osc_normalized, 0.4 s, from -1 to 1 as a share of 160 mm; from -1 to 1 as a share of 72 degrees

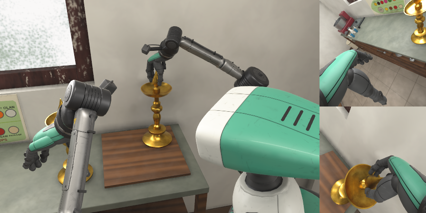R 529 -464 1084, -2 0 -100, 79 -62 -1, 35, tips 14 22 124, 24 72 125, 6 72 125, -10 40 62, -21 40 56. L 520 133 1138, 0 0 -100, -100 0 0, 96, tips 15 12 123, 21 -106 124, 4 -106 125, -13 -107 122, -28 -104 102. Base. Camera 143 514 1568, 31 -81 -50, -94 -35 -1

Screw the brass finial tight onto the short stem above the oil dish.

[-0.006, 0.001, -0.005, 0.004, 0.002, 0.651, 0.40, 0.006, 0.029, 0.000, -0.006, -0.032, 0.000, 0.000, -0.025, 0.000, 0.001, 0.001, 0.017, 0.000, -0.007, 0.023, 0.000, 0.000, 0.000, 0.000, 0.000, 0.000, -1.00, 0.000, 0.000, 0.000, 0.000, 0.000, 0.000, 0.000, 0.000, 0.000, 0.000, 0.000, 0.000, 0.000, 0.000, 0.000, 0.000, 0.000, 0.000]
